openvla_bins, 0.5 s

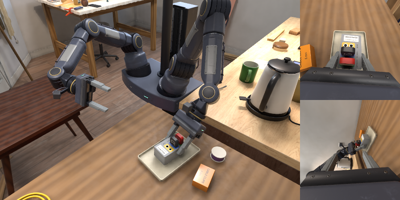R -161 -2 783, 88 37 -29, -20 85 48, 75. L 85 164 783, -56 82 10, -60 -48 64, 60. Camera 641, 0 -80 -60

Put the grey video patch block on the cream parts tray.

128 128 128 128 128 128 173 128 133 132 128 128 128 116
